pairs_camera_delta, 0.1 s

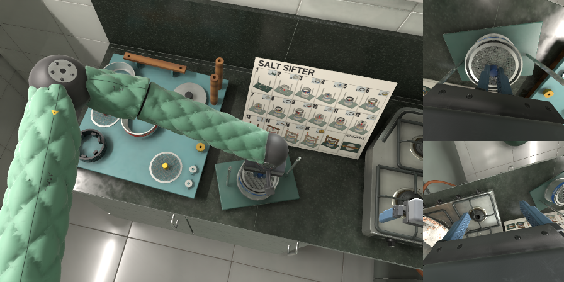R 465 194 767, 0 38 93, -97 -22 9, 110. L 152 101 1021, 1 37 93, -98 -18 8, 16. Camera 1088, 0 -38 -93

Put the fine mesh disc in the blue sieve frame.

L: position x=+0 y=+8 z=+19 rotation rx=+0.1 ry=+0.0 rz=+0.0 grip=-16
